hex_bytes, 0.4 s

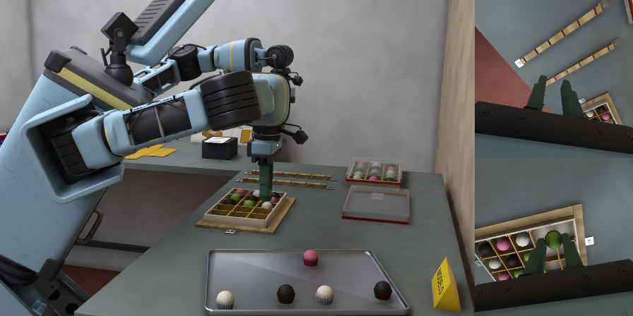R 71 368 1333, -1 100 0, -28 -1 -96, 27. L 126 287 1769, 0 100 0, 48 0 -88, 25. Base. Camera 458, 0 22 98, 100 -1 0

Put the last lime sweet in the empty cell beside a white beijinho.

75D6B5907800800800C3B800800800800800800C53800800800
